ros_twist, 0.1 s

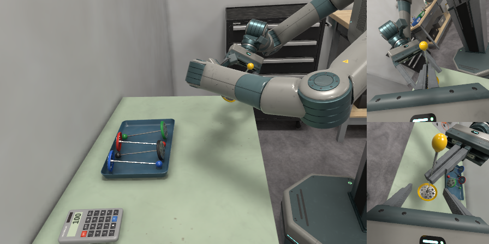R 558 149 125, 34 63 -70, 87 9 49, 105. L 530 168 176, -40 -80 -44, -61 59 -52, 4. Camera 508 1147 609, 20 -83 -52, -98 -19 -7

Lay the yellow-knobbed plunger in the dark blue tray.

right_twist: {linear: {x: -0.042, y: -0.085, z: 0.092}, angular: {x: 0.00, y: 0.00, z: 0.00}}
right_gripper: {position: 0.105}
left_twist: {linear: {x: 0.053, y: 0.055, z: 0.057}, angular: {x: 0.05, y: -0.08, z: 0.04}}
left_gripper: {position: 0.000}
